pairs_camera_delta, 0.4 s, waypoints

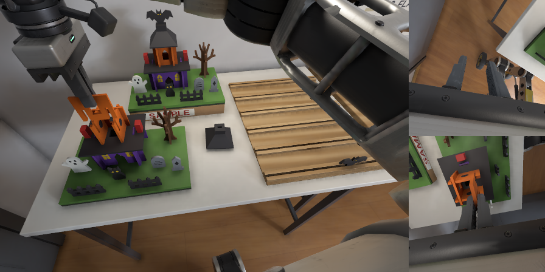R -216 -70 350, 0 64 77, 15 76 -64, 5. L -469 111 260, 1 64 77, 89 -35 29, 34. Base. Head -17 50. Camera 438, 0 -64 -77

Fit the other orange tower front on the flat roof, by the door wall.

R: position x=+1 y=+12 z=+14 grip=-5 | L: position x=+0 y=+0 z=+0
